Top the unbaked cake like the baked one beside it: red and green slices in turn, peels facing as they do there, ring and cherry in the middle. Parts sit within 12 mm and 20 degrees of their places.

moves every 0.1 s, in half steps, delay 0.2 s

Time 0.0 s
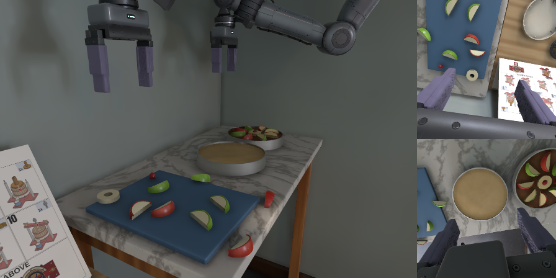C517 R514512483500600500549500587094e599487480 L464514376500600500451500413094e506415324

hold
B504498500
B514493500
B527485500
B539479500
B546475501
B549474501
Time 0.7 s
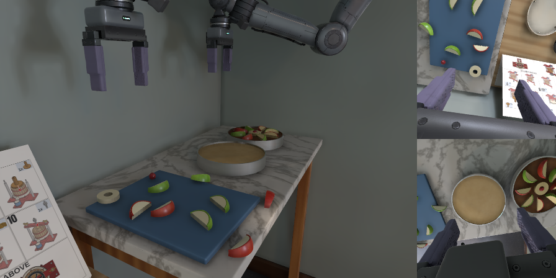C517 R509512491500600500549500587094e596487486 L459514384500600500451500413094e502416330

B548475500
B543478500
B533482500
B520489500
hold
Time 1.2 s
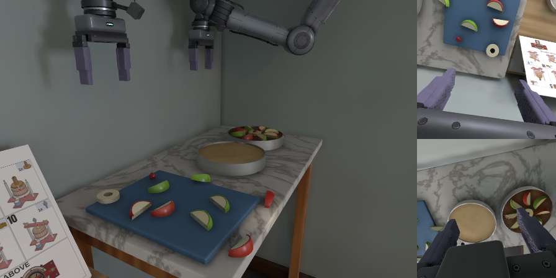C517 R493512515500600500549500587094e580487511 L443514409500600500451500413094e487416354

hold
hold
hold
hold
hold
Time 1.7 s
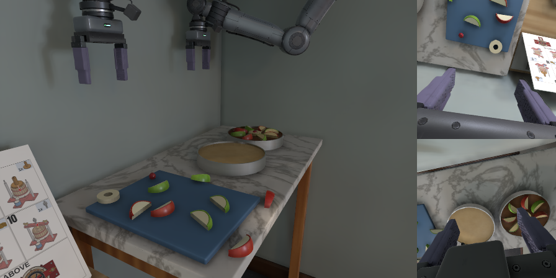C517 R491512518500600500549500587094e577487515 L442514411500600500451500413094e484416359

R503516505 L510510489500516500460
R507534511 L521520478500534500460
R510550514 L535534467500552500460
R511556518 L544540460500566500460
R513558518 L547542456500572500463
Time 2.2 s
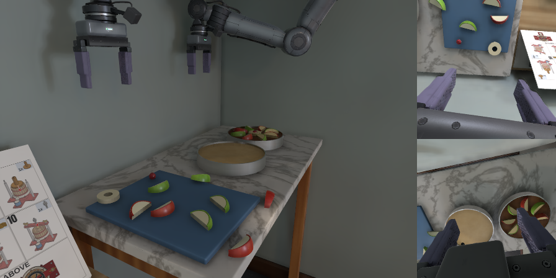C517 R492517520500600500549500587094e578488515 L445517408500600500436500423085e485416357

R511556518 L547542456500574500500
R508544515 L547544456500574500500
R507528511 L545544456500574500500
R503514505 L545542456500574500500e526500471
L545542456500574500500e523500476
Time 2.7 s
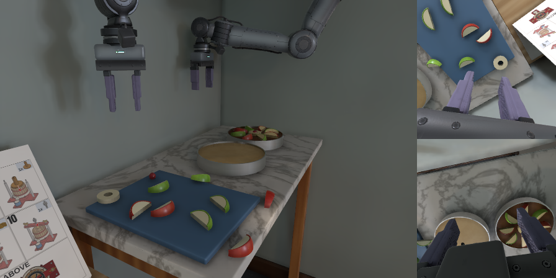C517 R495531524500600500549500587094e583490515 L458529396500600500402500482040e493419347

L545542458502574500500
L545542458500572500500
L539534464500558500500
L526526473500540500500
L515514484500520500500
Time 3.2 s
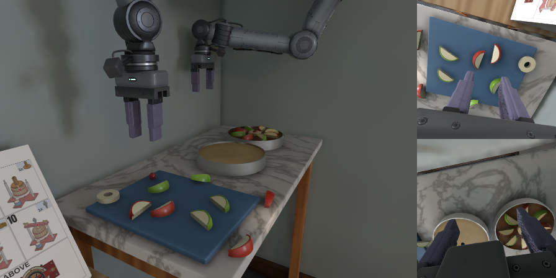C517 R495532525500600500549500587094e584490515 L470541384500600500413500549040e500420340

R500500500 L505504495
hold
hold
L503516503
L504536507
L509554510
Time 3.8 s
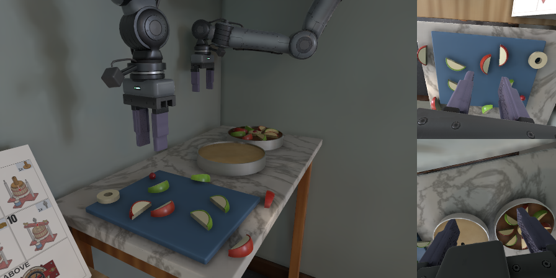C517 R495532525500600500549500587094e584490515 L473544381500600500420500560040e502420338

L509564512e478534528
L511568512e480542529
L511570512
L510568514
L509564512
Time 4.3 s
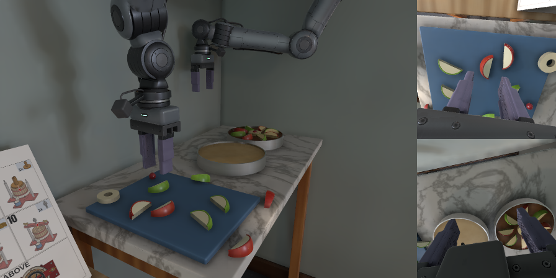C517 R495532525500600500549500587094e584490515 L475559384501600500420501560040e496428346

L508548508
L505530505
L500514502
hold
hold
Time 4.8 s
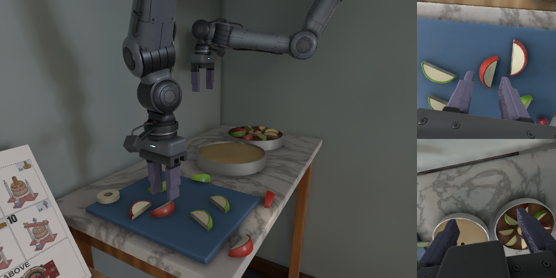C517 R495532525500600500549500587094e584491515 L477574387500600500420500560040e492437354

hold
L500514500
L500528500
L500534502
L500532500
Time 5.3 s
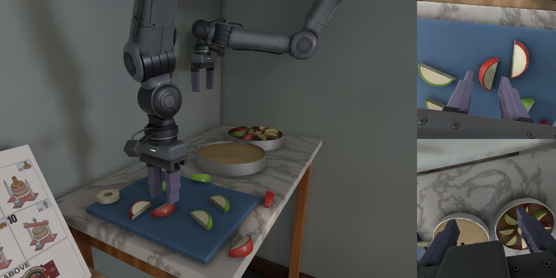C517 R495532525500600500549500587094e584491515 L477576387500600500420500560040e491439355

L500524502
L500516500
L500508500
hold
hold
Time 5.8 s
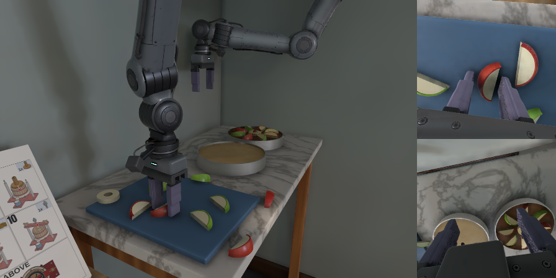C517 R495532525500600500549500587094e584491515 L478583387500600500420500560040e491444359

L500500500500502500497
L500500500500502500496
hold
hold
hold
L500500500500500500497
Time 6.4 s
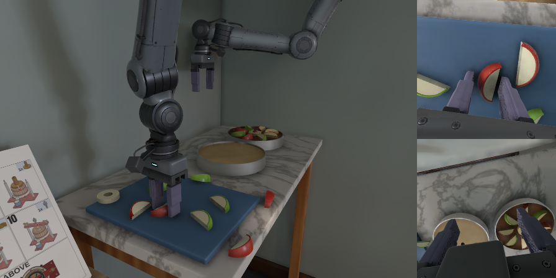C517 R495532525500600500549500587094e584491515 L478583387500600500420500560040e491444359

hold
L500500500500500500497
hold
L500500500500498500497
hold
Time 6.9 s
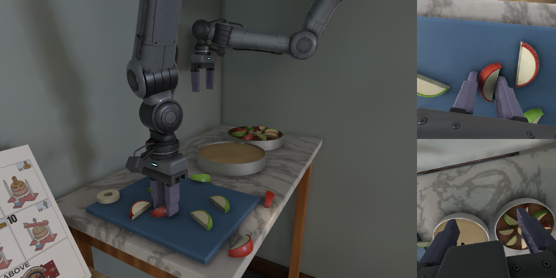C517 R495532525500600500549500587094e584491515 L478583387500600500420500560030e491444359

L500500498500500500497
hold
L500500500
hold
hold
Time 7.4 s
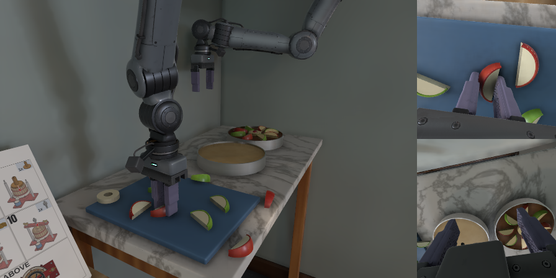C517 R495532525500600500549500587094e584491515 L478583387500600500420500560026e491444359

hold
L500482500
L500462502
L505442511
L513432528e502456475
L525446552e493470496
L534470572500498500500
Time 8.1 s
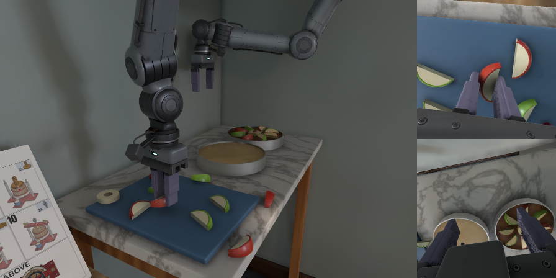C517 R495532525500600500549500587094e584491515 L478575388500600500420500560026e492439355

L541488583500496500500
L543496582500496500500
L543500582500496500500
L541500585500496500500
L541500583500496498500e480528561
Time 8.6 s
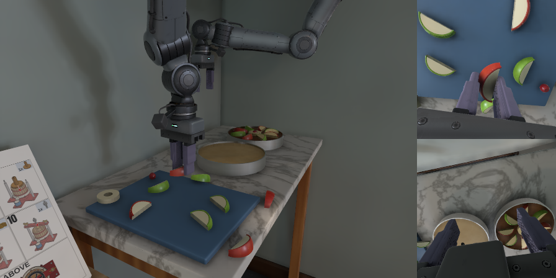C517 R495532525500600500549500587094e584490515 L487567407500600500419500558026e488438359

L541500583500496498500e481526564
L541500583500496500500e487530565
L543502582500496500500e490532568
L543502582500496500500e495532571
L538504581500496500500e499532572
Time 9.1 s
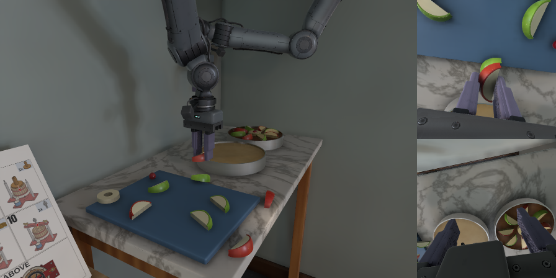C517 R495532525500600500549500587094e584490515 L499567430500600500416500555026e484446376

L535508574500494500500e503530569
L532510562
L523510544500498500500
L513508530500498500500
L505504513500498500500
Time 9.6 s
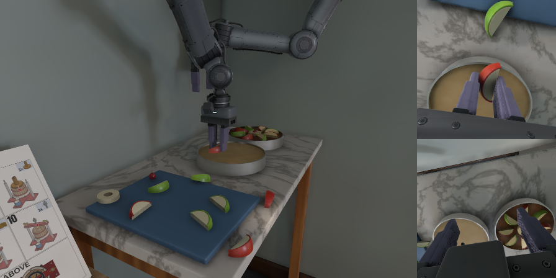C517 R495532525500600500549500587094e584490515 L509569451500600500414500551026e484455395

hold
hold
hold
L500512500
L500524498
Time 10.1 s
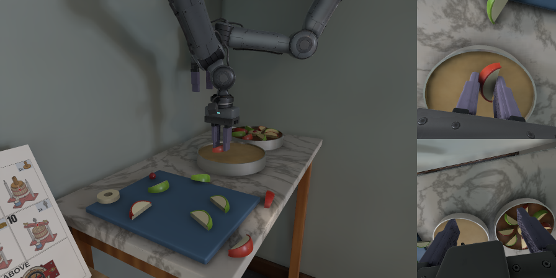C517 R495532525500600500549500587094e584490515 L511570455500600500413500550026e485457399

L501528498
L500526498
L500522500
L500514500
L500506502
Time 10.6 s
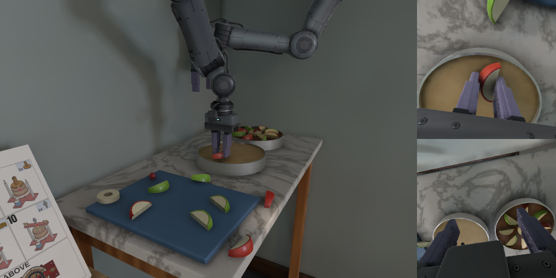C517 R495532525500600500549500587094e584490515 L511575454500600500413500550026e486460399

L500502500
hold
hold
hold
L500500500500500500514
hold
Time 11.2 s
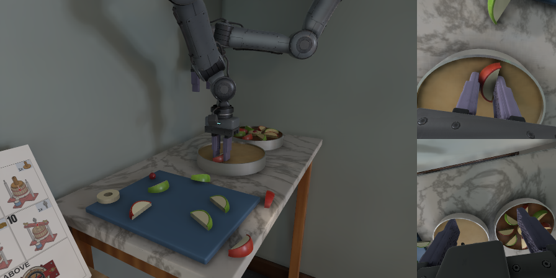C517 R495532525500600500549500587094e584490515 L511577454500600500413500550026e487461400

hold
hold
hold
hold
L500482500
L497464497
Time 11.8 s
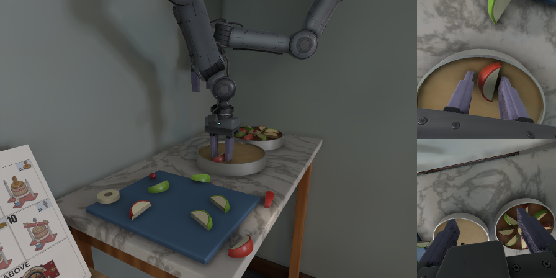C517 R495532525500600500549500587094e584490515 L511577454500600500413500550040e487461400

L487450479e481466472
L475448457498502500500e477456456
L464468437492510502500e483462455
L457492424486522503500e490472469
L460514428476534504500
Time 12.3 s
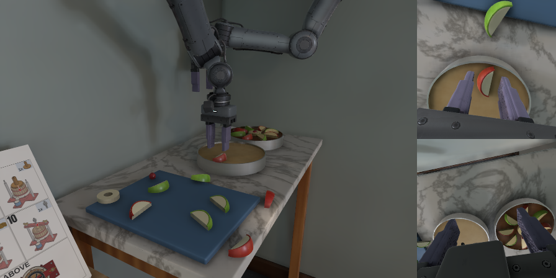C517 R495532525500600500549500587094e584490515 L507567448499600499414500552040e483454394

L464526439470540503500
L478526460474536502500
L488520474480526501500
L493512489
hold
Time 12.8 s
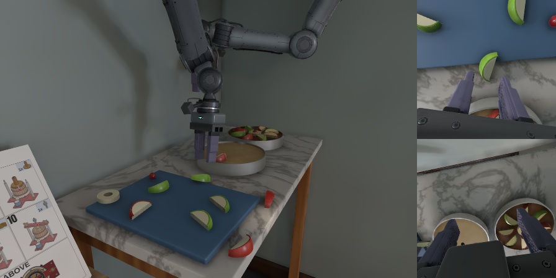C517 R495532525500600500549500587094e584490515 L498571432493597479434512574040e482452395

L500500498
hold
hold
hold
L500512498
L499524496
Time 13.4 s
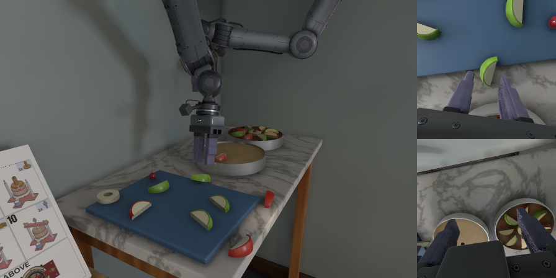C517 R495532525500600500549500587094e584490515 L498572431493597476436514576040e482453398

L501530494498502500500
L501528494499502502500
L499528496
L498528492
L499522494
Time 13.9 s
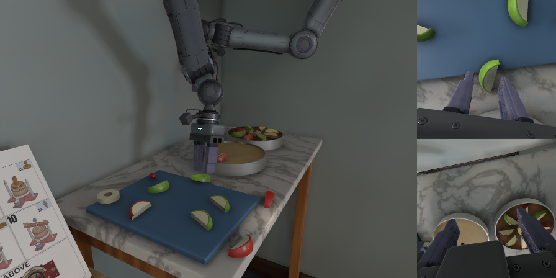C517 R495532525500600500549500587094e584490515 L498579430492597475436514576040e484456399

L500514498
L500508500
hold
hold
hold
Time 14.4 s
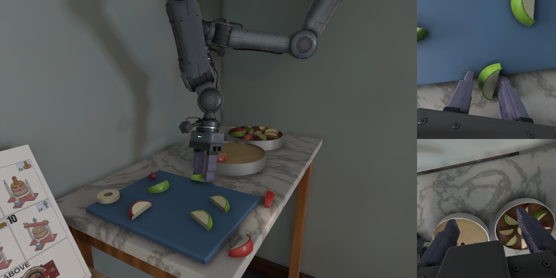C517 R495532525500600500549500587094e584490515 L497583429492597475436514576040e486459400

L500498500500498500497
hold
hold
L500500500500500500497
hold
L500500500500500500497
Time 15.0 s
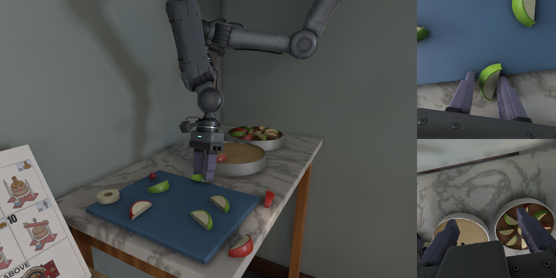C517 R495532525500600500549500587094e584490515 L497583429492597475436514575037e486459400

hold
L500500500500500500497
hold
L500500500500500500497
hold
